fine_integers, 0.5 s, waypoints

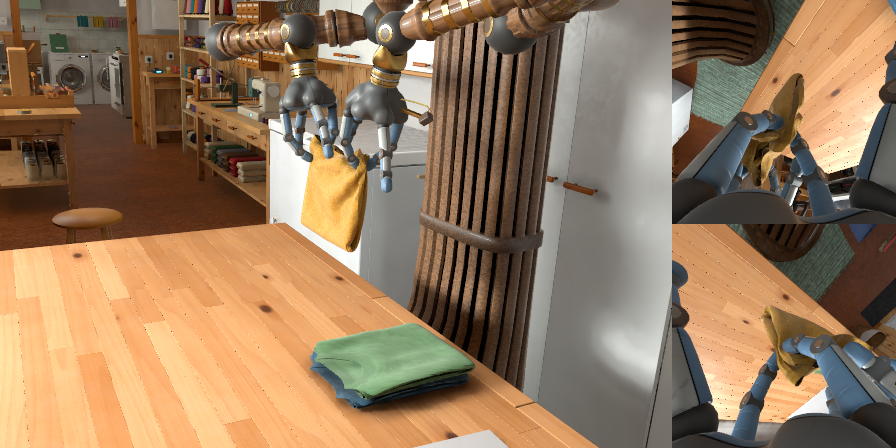R 469 33 1147, -3 24 -97, 27 94 22, 195, tips 0 -142 158, 12 -1 176, 0 120 173, -12 1 175. L 446 195 1157, 4 -28 -96, 29 92 -25, 195, tips 0 151 152, 13 -1 178, 0 -121 173, -10 1 176. Base. Camera 1271 1356 1440, -53 -80 -28, -84 54 3
46925,3312,114672,-4038,-30315,-3566,19540,0,-14179,15796,1174,-88,17623,-3,12029,17339,-1159,79,17506,44588,19450,115727,4332,29991,-4133,19540,0,15119,15201,1309,-131,17782,-23,-12058,17347,-969,104,17569,0,0,0

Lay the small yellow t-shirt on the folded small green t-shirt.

46956,3300,114672,-4043,-30316,-3568,19540,0,-14157,15812,-112,35,16838,-3,12027,17336,45,-44,16754,44587,19440,115741,4335,29992,-4128,19540,0,15113,15207,-41,42,16965,-23,-12093,17330,283,-36,16796,108,1109,-1
